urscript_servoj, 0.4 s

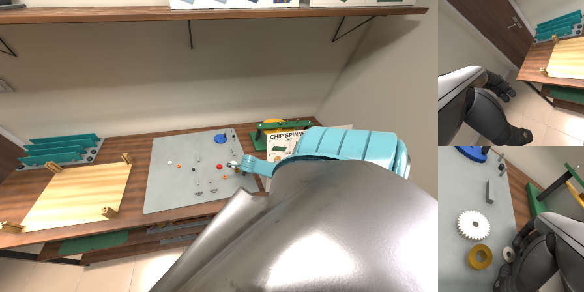R joints -22 37 -3 97 -5 -67 92, 267 -503 7, 0 0 -100, 34 -94 0, 22, tips 16 21 107, 17 72 107, 6 44 74. L joints 47 71 -14 122 65 -102 45, 412 401 463, 0 0 -100, -97 -26 0, 60, tips 15 -9 125, 23 -84 126, 7 -85 126. Torso joints 497. Base. Head -49 48. Camera 74 -59 703, 45 -51 -74, -75 -66 0
servoj([-0.3782, 0.6489, -0.0453, 1.6883, -0.0899, -1.1627, 1.5983]) # right
rq_move(198) # right
set_thumb([0.016, 0.021, 0.107]) # right
set_index([0.017, 0.072, 0.107]) # right
set_middle([0.006, 0.044, 0.074]) # right
servoj([0.8273, 1.2373, -0.2431, 2.1214, 1.1283, -1.7782, 0.7896]) # left
rq_move(95) # left
set_thumb([0.015, -0.009, 0.125]) # left
set_index([0.023, -0.084, 0.126]) # left
set_middle([0.007, -0.085, 0.126]) # left
set_torso([0.497])
set_base([0.000, 0.000, 0.0000])
set_head([-0.8474, 0.8311])

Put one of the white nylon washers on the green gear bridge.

rq_move(219) # right
set_thumb([0.017, 0.026, 0.107]) # right
set_index([0.018, 0.066, 0.108]) # right
set_middle([0.006, 0.044, 0.075]) # right
set_index([0.023, -0.083, 0.125]) # left
set_base([0.000, 0.000, 0.0001])
